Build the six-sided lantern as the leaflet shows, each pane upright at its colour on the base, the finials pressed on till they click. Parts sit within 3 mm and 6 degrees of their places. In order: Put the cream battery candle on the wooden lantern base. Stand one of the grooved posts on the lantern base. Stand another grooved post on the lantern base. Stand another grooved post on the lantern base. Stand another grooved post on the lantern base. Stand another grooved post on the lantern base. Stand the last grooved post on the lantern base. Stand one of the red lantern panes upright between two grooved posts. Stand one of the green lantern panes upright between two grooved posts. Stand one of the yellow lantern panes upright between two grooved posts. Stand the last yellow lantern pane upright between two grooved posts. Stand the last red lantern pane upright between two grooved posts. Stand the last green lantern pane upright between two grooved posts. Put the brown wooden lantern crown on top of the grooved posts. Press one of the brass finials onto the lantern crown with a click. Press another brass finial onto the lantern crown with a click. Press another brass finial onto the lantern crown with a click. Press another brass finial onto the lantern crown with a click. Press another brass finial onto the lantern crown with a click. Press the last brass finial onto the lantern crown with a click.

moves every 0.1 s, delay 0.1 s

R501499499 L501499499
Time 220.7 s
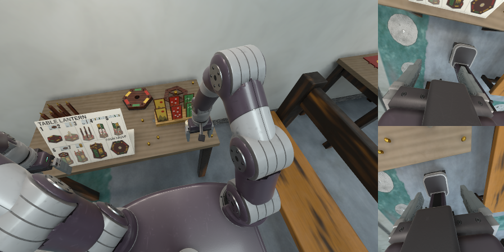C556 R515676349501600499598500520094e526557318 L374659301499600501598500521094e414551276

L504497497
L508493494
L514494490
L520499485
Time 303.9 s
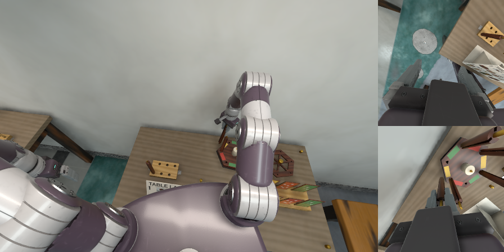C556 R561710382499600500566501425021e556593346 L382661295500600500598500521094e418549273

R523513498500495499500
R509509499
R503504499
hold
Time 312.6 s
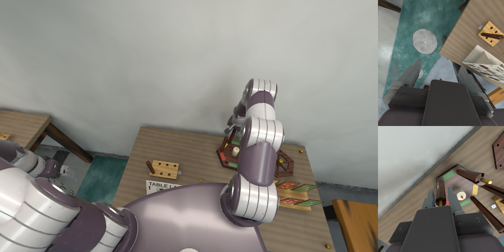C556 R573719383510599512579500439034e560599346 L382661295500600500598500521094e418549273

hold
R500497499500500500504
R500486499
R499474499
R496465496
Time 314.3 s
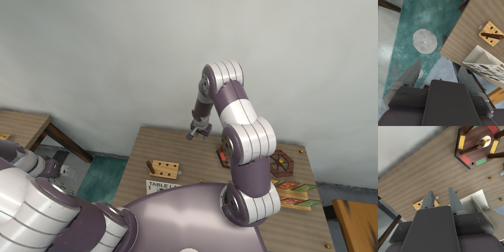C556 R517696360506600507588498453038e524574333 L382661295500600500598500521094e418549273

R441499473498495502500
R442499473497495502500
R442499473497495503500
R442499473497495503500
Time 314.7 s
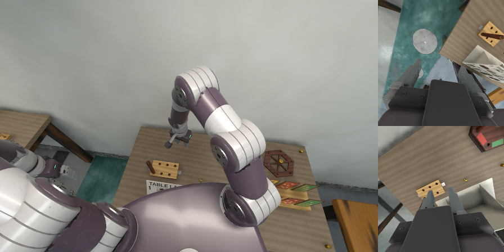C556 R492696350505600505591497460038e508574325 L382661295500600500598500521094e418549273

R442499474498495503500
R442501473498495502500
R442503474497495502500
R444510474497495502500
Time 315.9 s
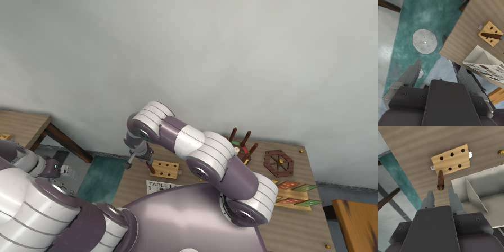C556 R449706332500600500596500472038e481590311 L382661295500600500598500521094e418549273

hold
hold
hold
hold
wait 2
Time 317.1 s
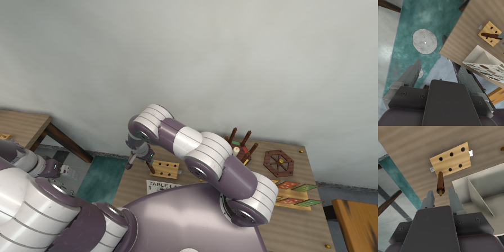C556 R449712333501600500594499466038e480594312 L382661295500600500598500521094e418549273

R501527500
R501522499
R502512499
hold
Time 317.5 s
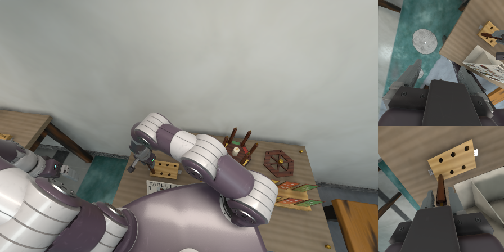C556 R449723332501600500594499465038e479604313 L382661295500600500598500521094e419549273

hold
R501499499
R501499499500500500462
hold
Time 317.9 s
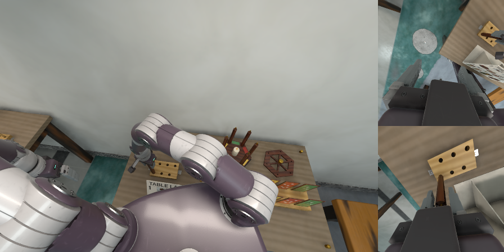C556 R449723333500600500594500465038e479605314 L382661295500600500598500521094e419549273

hold
hold
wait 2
R501490499
R502481499
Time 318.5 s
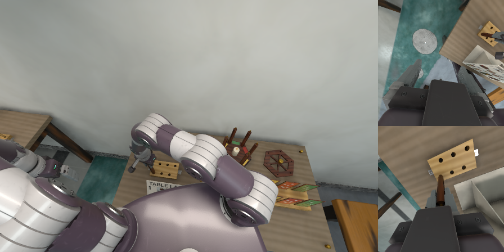C556 R449723332501600500594499465021e479605314 L382661295500600500598500521094e419549273

R504479500500499501500
R510483501500497500500
R525488503500490500500
R541492505500483500500e514480513 Le499501500
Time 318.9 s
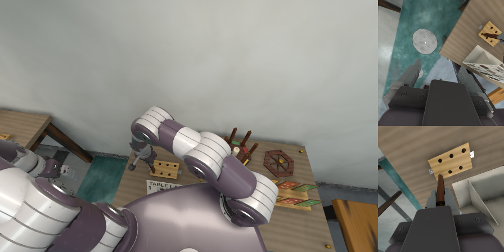C556 R452715333500600500595500469021e481598314 L382661295500600500598500521094e419549273

R553494507500479499500
R559495508501476499500
R561496507501475499500
R562497507500475499500
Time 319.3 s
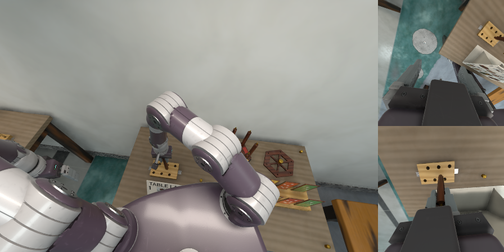C556 R474713336499600500600501501021e489590320 L382662295500600500598500520094e418549273

R562497508500475498500
R562497508501475498500
R562497507500475499500
R561497508500475499500
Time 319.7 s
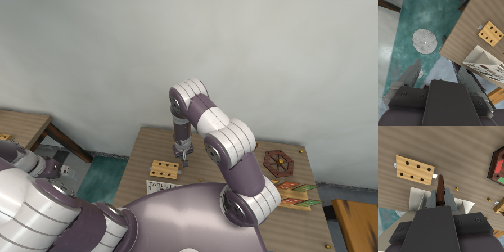C556 R500712339500600501593500537021e503586329 L382662295500600500598500521094e418549273

R561496510500475499500
R562496510500475498500
R562496510501475498500
R562496510501475498500
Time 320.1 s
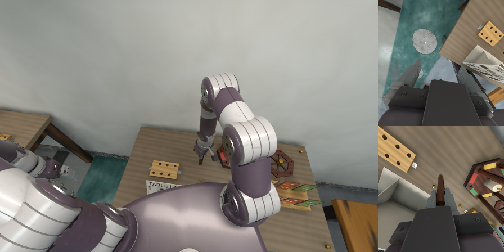C556 R524711342499600500573501568021e524584334 L382662295500600500598500521094e418549273

R562496509501474498500
R562498509500475498500
R560500509500476498500
R555503508500478498500
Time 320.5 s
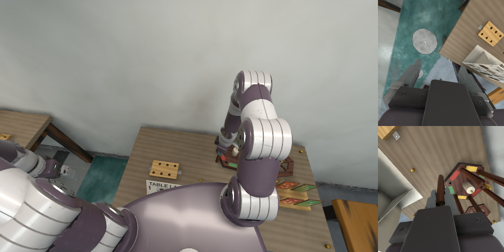C556 R549711345499600500544501590021e547583336 L382662295500600500598500521094e418549273

R539507506500485498500
R522509504501492498500
R509506502
R502501500500499499500
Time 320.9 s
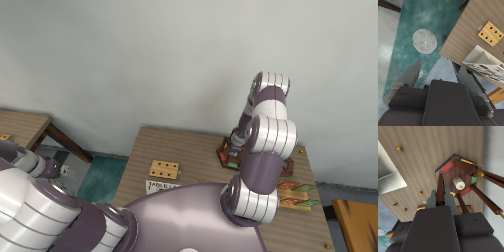C556 R563714347500600500526500597021e560586338 L382661295500600500598500521094e417549273

hold
hold
hold
hold
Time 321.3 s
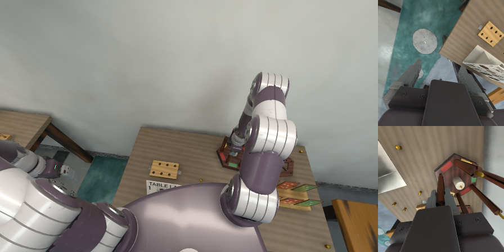C556 R563714347500600500525500597021e561587338 L382662295500600500598500521094e418549273

R501499499
hold
hold
hold
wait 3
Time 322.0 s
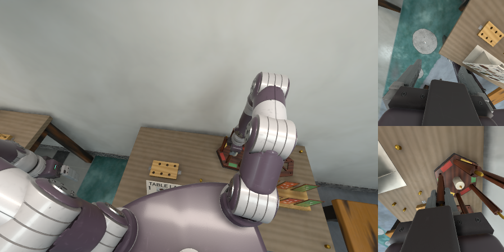C556 R563714347500600500525500597021e561587338 L382662295500600500598500520094e418549273

R500499499
hold
hold
R500500499
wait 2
R500499499
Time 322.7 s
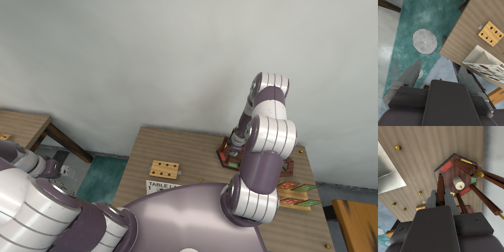C556 R563714347500600500525500597021e560587338 L382662295500600500598500521094e418549273

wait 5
R499500499501499500500
R498502499501498500500
R498504499
R499505499
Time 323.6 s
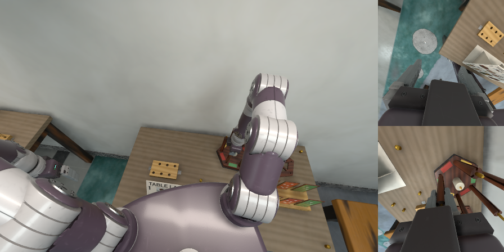C556 R562715347500600500524499597021e560588337 L382662295500600500598500521094e418549273

R500506499
R501505499
R500503499
hold
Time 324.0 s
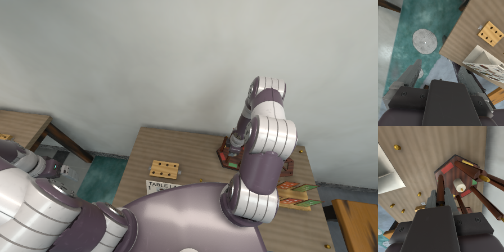C556 R562717347500600500524500597021e560590338 L382662295500600500598500521094e418549273

hold
hold
R501506500
R501512500
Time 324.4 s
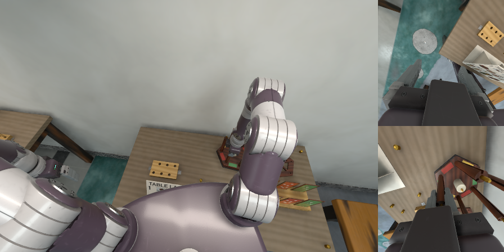C556 R562718347501600500524500597021e559591337 L382662295500600500598500521094e418549273

R500509500
R500502500
hold
hold
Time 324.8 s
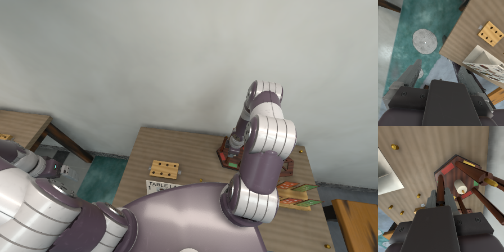C556 R562721347501600500524500597021e560594338 L382662295500600500598500521094e418549273

R501502500500500501513
hold
hold
R500499499
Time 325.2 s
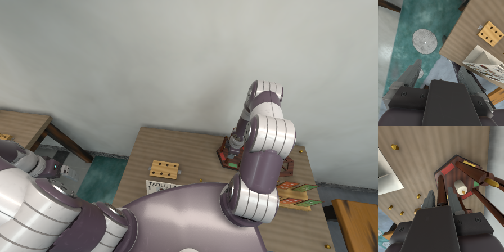C556 R562722347500600500524500597034e560594338 L382662295500600500598500521094e418549273

hold
hold
hold
hold
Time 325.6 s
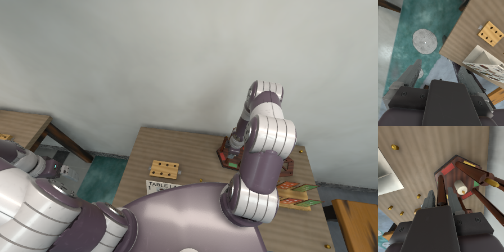C556 R562721347500600500524500597034e560594338 L382662295500600500598500521094e418549273

hold
hold
hold
hold
hold
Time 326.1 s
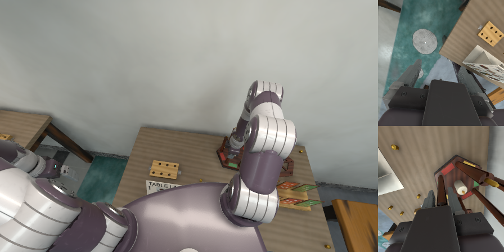C556 R562721347500600500524500597034e560594338 L382662295500600500598500521094e418549273

hold
hold
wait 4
R500486499e496489489
R500472499e496476482 Le500500499
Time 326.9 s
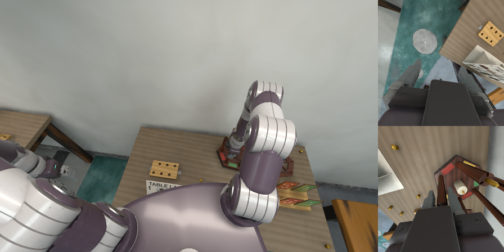C556 R562721347500600500524500597034e560594338 L382662295500600500598500521094e418549273

R503461497e498468476
R508453492499499502500e503459475 Le500501500
R525459484
R543472477499498500500
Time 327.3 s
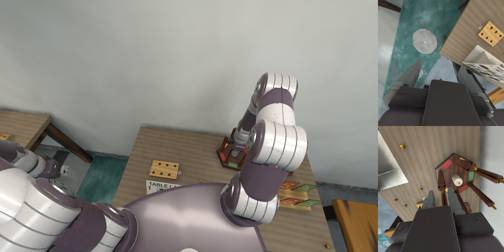C556 R565705345500600501523499597034e560581329 L382662295500600500598500521094e418549273

R554482472499498500500
R558490470499498500500
R559497468499498499500
R558501468500498499500
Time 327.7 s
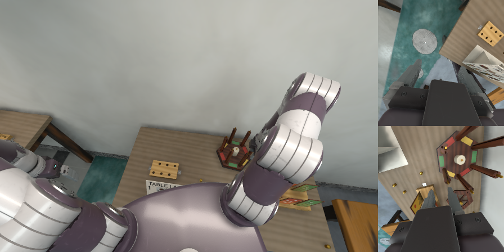C556 R587698334499600501520500598034e573574318 L382661295500600500598500521094e418549273

R557506468499498499500
R557511468499498499500
R556515469
R555519470499498498500
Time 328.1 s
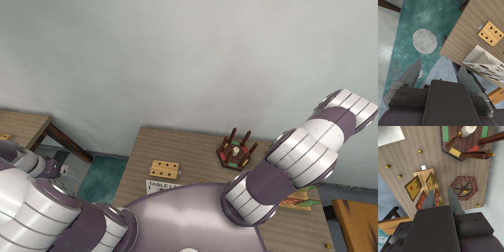C556 R610702322498600501518499598034e590577308 L382661295500600500598500521094e418549273

R553522471499498498500
R550524473
R538523478499499499500
R523520485
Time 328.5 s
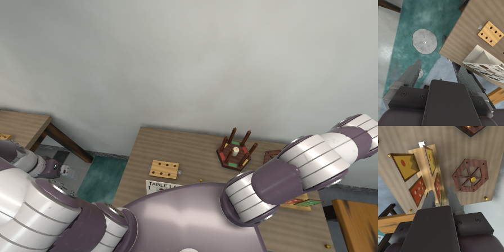C556 R631711311499600501516499599034e603589299 L382661295500600500598500521094e417549273

R511511493
R503503497500500498500
hold
R499499499
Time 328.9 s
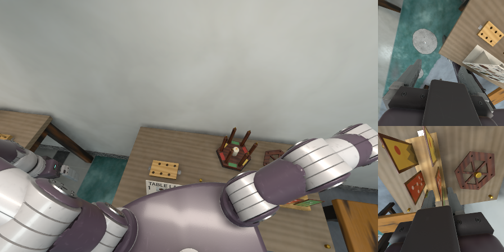C556 R635715308499600501515499599034e607595297 L382661295500600500598500521094e417549273

hold
hold
R500500500
R499500501
R499499501
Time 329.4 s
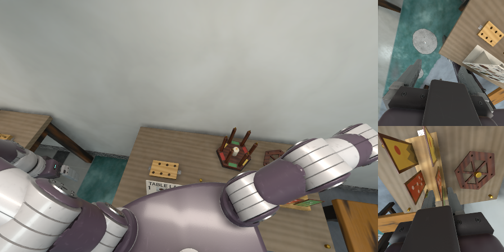C556 R635716308500600501515499599034e607595297 L382661295500600500598500521094e417549273

hold
hold
hold
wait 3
R498511497
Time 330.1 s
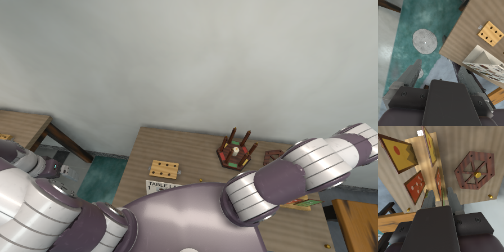C556 R635715309500600501515499599034e607595297 L382661295500600500598500521094e417549273

R497522494500499500500
R498527495
R499524498
R500515500
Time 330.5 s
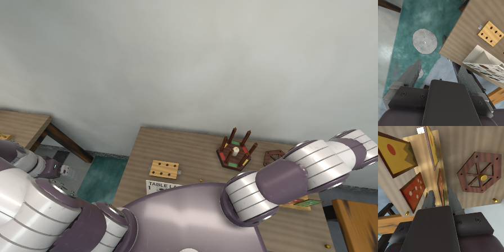C556 R635725307499600500514500599034e609601297 L382661295500600500598500521094e417549273

hold
hold
hold
hold
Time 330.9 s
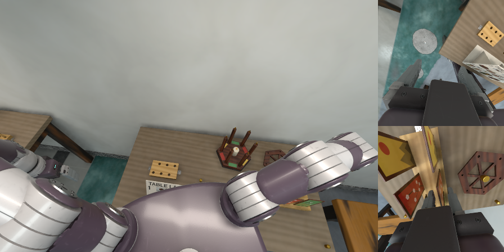C556 R635727307500600500514500599034e609605297 L382661295500600500598500521094e417549273

hold
R499499500500500500466
hold
hold
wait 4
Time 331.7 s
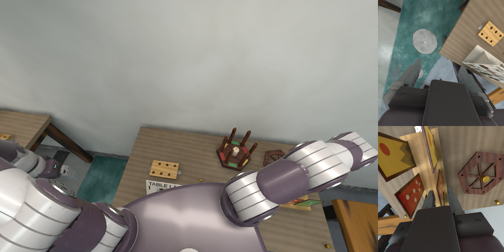C556 R635727307500600500514500599022e609605297 L382661295500600500598500521094e417549273

hold
hold
hold
R500490499
R499480500
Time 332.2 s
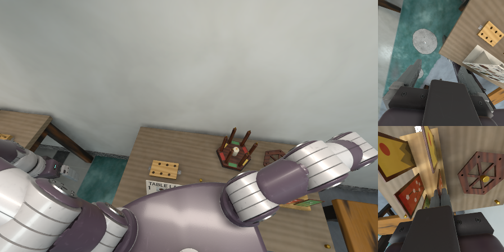C556 R635727307500600501514500599006e609605297 L382661295500600500598500521094e417549273

R498477502500502500500
R495478507500504500500
R490474520500510501500
R484468532500516501500
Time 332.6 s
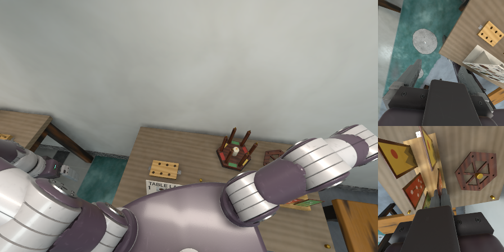C556 R634717310500600501519499598006e607597298 L382661296500600500598500521094e417549273

R480464541500521501500
R478463544500523501500
R477463545500523501500
R477463546501523501500
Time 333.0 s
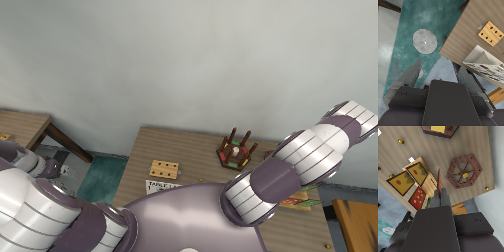C556 R626703326500600500547500588006e598585307 L382661295500600500598500521094e417549273

R477463546501524501500
R476463545501524502500
R475462544501524502500
R474462544501524501500
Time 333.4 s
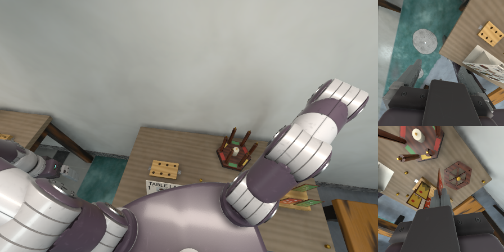C556 R617687346500600500574500567006e587575315 L382661295500600500598500521094e418549273

R470463541500524501500
R467464537500523501500
R464470527501520501500
R465478517501516501500
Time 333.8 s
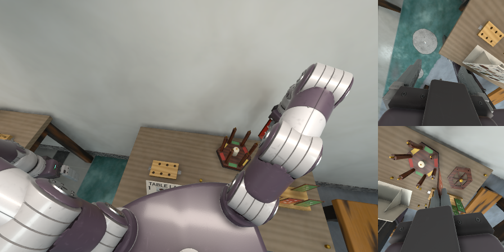C556 R604672362501600500592499538006e576568319 L382661295500600500598500521094e418549273

R474493508500510501500
R485505503500505501500
R494507501
R499503500500501501500
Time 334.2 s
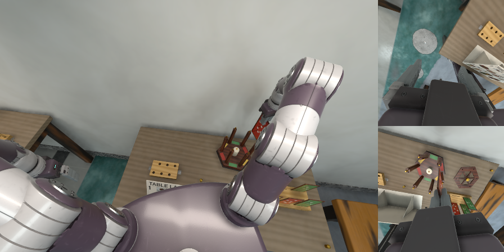C556 R595670366500600500597500526006e570566321 L382661295500600500598500521094e418549273

R501500499
hold
hold
hold
R500498498
